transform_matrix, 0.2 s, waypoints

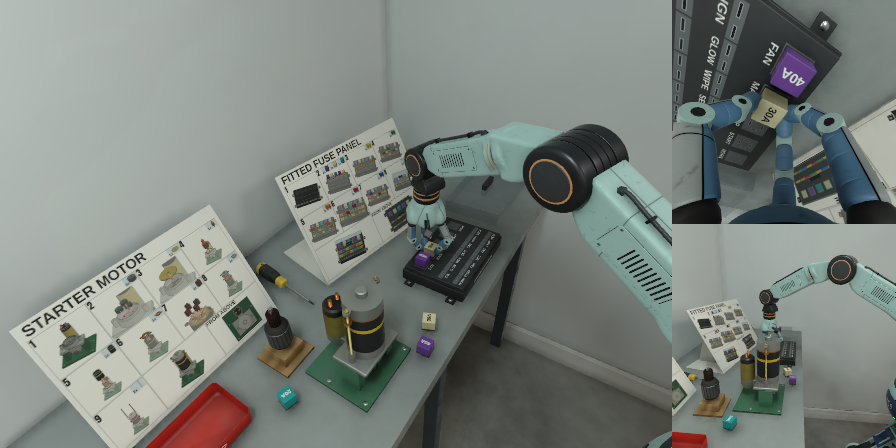R 547 -291 63, 0 -4 -100, 100 -5 0, 14, tips 0 -34 146, 4 3 145, -5 3 144. Base. Camera 224 477 774, 49 -63 -60, -83 -55 -10
matrix: 0.052 0.999 0.003 0.547 0.998 -0.051 -0.042 -0.291 -0.042 0.005 -0.999 0.063; gripper: 0.014; thumb: 0.000 -0.034 0.146; index: 0.004 0.003 0.145; middle: -0.005 0.003 0.144
base: 0.000 0.000 0.000

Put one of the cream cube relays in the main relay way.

matrix: 0.053 0.999 0.002 0.548 0.998 -0.053 -0.042 -0.291 -0.042 0.004 -0.999 0.064; thumb: 0.000 -0.044 0.145; index: 0.005 0.003 0.142; middle: -0.006 0.003 0.142
